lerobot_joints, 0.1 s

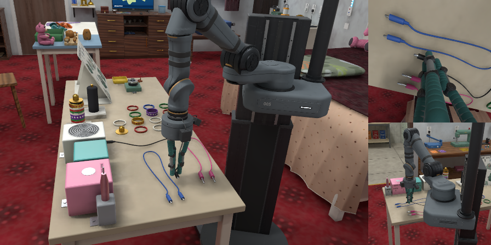R joints 61 -17 45 137 -5 -3 -42, 324 -316 46, 1 0 -100, 6 -100 0, 15. Torso joints 800. Base. Camera 1216 -186 652, -90 -11 -43, -14 99 5
{"j1.pos": 60.6, "j2.pos": -16.6, "j3.pos": 45.2, "j4.pos": 136.7, "j5.pos": -4.5, "j6.pos": -2.9, "j7.pos": -41.6, "grip.pos": 11, "t1.pos": 800.4, "forward.pos": 0.0, "left.pos": 0.0, "turn_left.pos": 0.0}

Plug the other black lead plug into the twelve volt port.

{"j1.pos": 60.8, "j2.pos": -13.2, "j3.pos": 40.8, "j4.pos": 133.9, "j5.pos": -0.1, "j6.pos": 5.5, "j7.pos": -37.1, "grip.pos": 0, "t1.pos": 800.3, "forward.pos": -0.1, "left.pos": -0.1, "turn_left.pos": 0.0}
